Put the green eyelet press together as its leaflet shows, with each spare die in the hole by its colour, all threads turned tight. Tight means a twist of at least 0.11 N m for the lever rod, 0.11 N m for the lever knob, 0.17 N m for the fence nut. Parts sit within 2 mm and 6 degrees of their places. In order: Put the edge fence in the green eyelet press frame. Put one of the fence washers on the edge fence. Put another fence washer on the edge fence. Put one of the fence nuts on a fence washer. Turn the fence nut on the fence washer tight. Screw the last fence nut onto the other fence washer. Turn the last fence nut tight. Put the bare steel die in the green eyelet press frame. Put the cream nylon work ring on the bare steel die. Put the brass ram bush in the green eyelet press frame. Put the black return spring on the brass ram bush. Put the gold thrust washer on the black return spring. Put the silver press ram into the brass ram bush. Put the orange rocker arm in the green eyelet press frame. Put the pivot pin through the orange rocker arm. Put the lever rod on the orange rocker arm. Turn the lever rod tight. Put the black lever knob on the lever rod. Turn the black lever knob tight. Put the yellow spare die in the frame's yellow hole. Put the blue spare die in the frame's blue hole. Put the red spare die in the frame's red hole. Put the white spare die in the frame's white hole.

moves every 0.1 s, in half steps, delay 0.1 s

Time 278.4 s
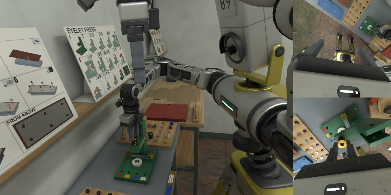C520 R476612426499600500551500586027e513547487 L494522346500600500495500600110e551494310

R498504501
R497504500
hold
hold
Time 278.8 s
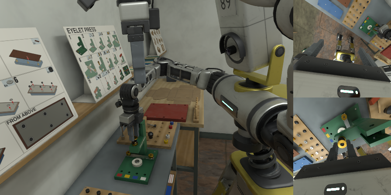C520 R476612425499600500550500586027e513547487 L494522346500600500495500600110e551494310

hold
hold
R501492502
R501482502
R500482500
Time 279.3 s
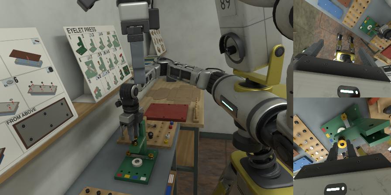C520 R476611426499600500551500586027e513547487 L494522346500600500495500600110e551494310

hold
hold
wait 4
R499510498501500502500
R499518498503500503500
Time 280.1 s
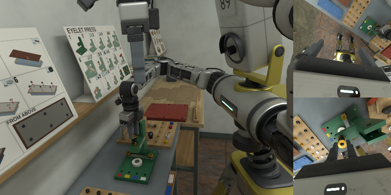C520 R476609426499600500551500586027e514546487 L494522346500600500495500600110e551494310

R499516498
R500508500
hold
hold
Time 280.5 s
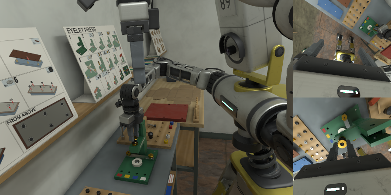C520 R476612425498600502550500586027e513547486 L494522346500600500495500600110e551494310

hold
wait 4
R500500500500500500513
hold
hold
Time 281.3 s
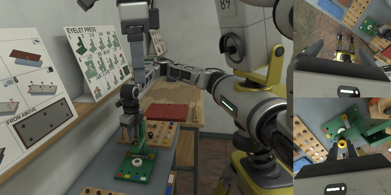C520 R476612425498600502551500586040e513547486 L494522346500600500495500600110e551494310

hold
R501488502e504488502
R502464506500498503500e511478507
R505442525501498504500
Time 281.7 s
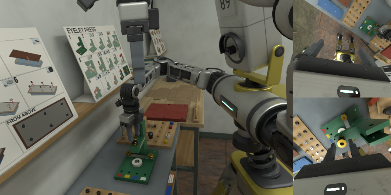C520 R476610426498600502550500586040e513546486 L494522346500600500495500600110e551494310

R508432553504498505500
R507440580504498505500
R508456597501498504500
R507478606503498503500
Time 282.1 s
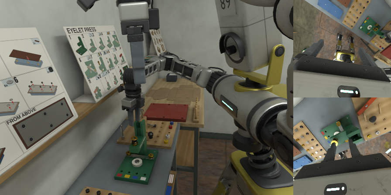C520 R478597438494600503549500587040e521542494 L494522346500600500495500600110e551494310

R505496610e567516553
R503510610501500502500
R503520610501500502500
R504528608503500503500
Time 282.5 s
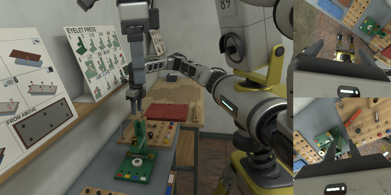C520 R479597462492600503548501588040e536546506 L494522346500600500495500600110e551494310

R503532607
R503532607501500502500
R503534607501500502500
R504534606503498503500
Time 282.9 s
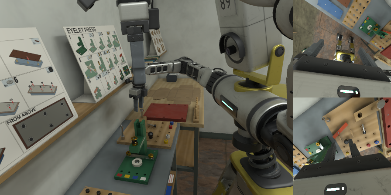C520 R479604485490599504548501588040e548554512 L494522346500600500495500600110e551494310

R504534606504498505500
R504534606
R504534606504500505500
R505530603504498505500
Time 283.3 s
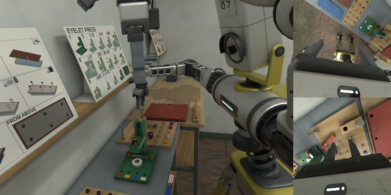C520 R480611508488599505547501588040e557559515 L494522346500600500495500600110e551494310

R505526594504498505500
R503524570504498505500
R499526537
R497522513
